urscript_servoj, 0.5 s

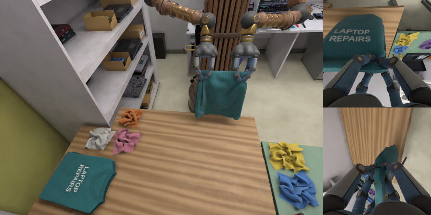R joints 42 70 -103 101 34 -68 -63, 801 -144 1109, 57 0 -82, -58 70 -40, 9, tips 0 -10 179, 18 4 179, 2 18 179, -14 1 180. L joints 31 44 -77 98 16 -84 7, 800 54 1109, 58 0 -82, -58 71 -40, 7, tips 0 11 180, 15 1 178, -2 -16 179, -17 -3 180. Torso joints 603. Base. Camera 1554 -151 1699, -63 -22 -74, -21 97 -11
servoj([0.7351, 1.2166, -1.7995, 1.7708, 0.5877, -1.1876, -1.1000]) # right
rq_move(243) # right
set_thumb([0.000, -0.010, 0.179]) # right
set_index([0.018, 0.004, 0.179]) # right
set_middle([0.002, 0.018, 0.179]) # right
set_ring([-0.014, 0.001, 0.180]) # right
servoj([0.5417, 0.7668, -1.3378, 1.7074, 0.2757, -1.4586, 0.1281]) # left
rq_move(247) # left
set_thumb([0.000, 0.011, 0.180]) # left
set_index([0.015, 0.001, 0.178]) # left
set_middle([-0.002, -0.016, 0.179]) # left
set_ring([-0.017, -0.003, 0.180]) # left
set_torso([0.603])
set_base([0.000, 0.000, 0.0000])

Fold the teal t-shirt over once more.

servoj([0.7252, 1.2383, -1.7778, 1.7591, 0.6909, -1.2129, -1.1415]) # right
rq_move(255) # right
set_thumb([0.000, 0.011, 0.165]) # right
set_index([-0.014, 0.000, 0.159]) # right
set_middle([0.000, -0.011, 0.159]) # right
set_ring([0.018, 0.000, 0.158]) # right
servoj([0.5141, 0.7899, -1.2959, 1.6933, 0.3577, -1.5239, 0.1167]) # left
rq_move(255) # left
set_thumb([0.000, -0.012, 0.165]) # left
set_index([-0.013, 0.000, 0.159]) # left
set_middle([0.000, 0.015, 0.158]) # left
set_ring([0.014, 0.000, 0.158]) # left
set_base([0.000, 0.000, -0.0002])
